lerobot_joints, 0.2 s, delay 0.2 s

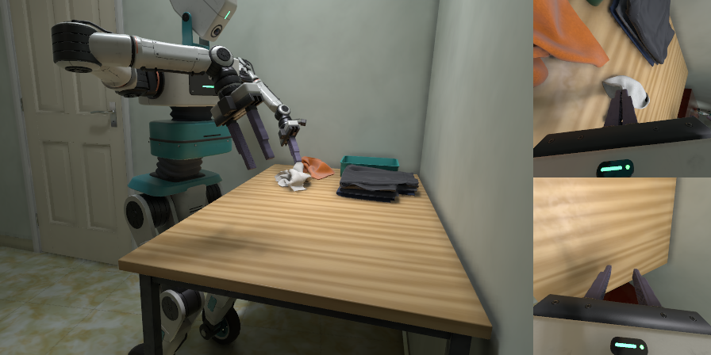R joints 103 54 -98 124 -111 78 -17, 498 -207 979, 50 0 -87, 87 1 50, 50. L joints 65 136 -111 130 143 -28 -2, 226 415 864, 58 -37 -73, 61 -39 69, 3. Torso joints 345. Base. Camera 997 -857 1120, -58 79 -22, 80 59 2
{"right_j1.pos": 103.4, "right_j2.pos": 53.9, "right_j3.pos": -98.5, "right_j4.pos": 123.9, "right_j5.pos": -110.8, "right_j6.pos": 77.7, "right_j7.pos": -17.3, "right_grip.pos": 39, "left_j1.pos": 65.0, "left_j2.pos": 136.1, "left_j3.pos": -110.9, "left_j4.pos": 129.8, "left_j5.pos": 143.4, "left_j6.pos": -28.0, "left_j7.pos": -1.6, "left_grip.pos": 2, "t1.pos": 344.5, "forward.pos": 0.0, "left.pos": 0.0, "turn_left.pos": 0.0}

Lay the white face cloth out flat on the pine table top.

{"right_j1.pos": 102.9, "right_j2.pos": 55.6, "right_j3.pos": -98.2, "right_j4.pos": 125.1, "right_j5.pos": -112.0, "right_j6.pos": 76.4, "right_j7.pos": -15.5, "right_grip.pos": 39, "left_j1.pos": 54.1, "left_j2.pos": 134.2, "left_j3.pos": -89.9, "left_j4.pos": 133.5, "left_j5.pos": 143.1, "left_j6.pos": -29.0, "left_j7.pos": 13.0, "left_grip.pos": 4, "t1.pos": 344.5, "forward.pos": 0.0, "left.pos": 0.0, "turn_left.pos": 0.0}
